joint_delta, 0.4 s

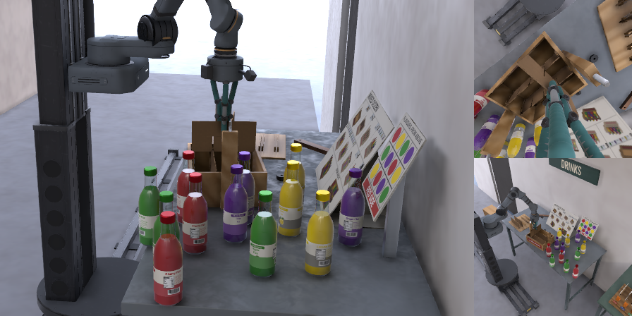R joints -3 50 31 110 -12 45 112, 456 -251 162, 0 0 -100, -17 99 0, 7. Torso joints 780. Base. Camera 621 -2045 660, -7 95 -31, 100 8 3

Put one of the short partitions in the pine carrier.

R498503508502503488503493
